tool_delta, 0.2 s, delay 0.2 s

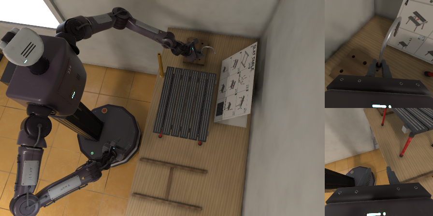R -299 1377 277, 31 71 64, 90 0 -44, 44. L 150 1444 835, 69 70 20, 23 4 -97, 16. Base. Camera 1541, -6 95 32, 100 6 0

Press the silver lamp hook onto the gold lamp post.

R500500500500500500500 L541511421478502520485 B500500500
